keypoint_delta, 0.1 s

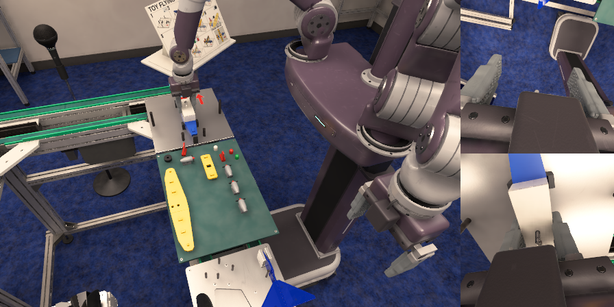R -135 689 826, 0 100 1, -95 0 -31, 39. L 255 451 216, 0 100 0, -32 0 95, 94. Base. Camera 1685, 2 75 66, 100 -3 0

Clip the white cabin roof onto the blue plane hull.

R500504500495500498506500502 L500500500 B500500500
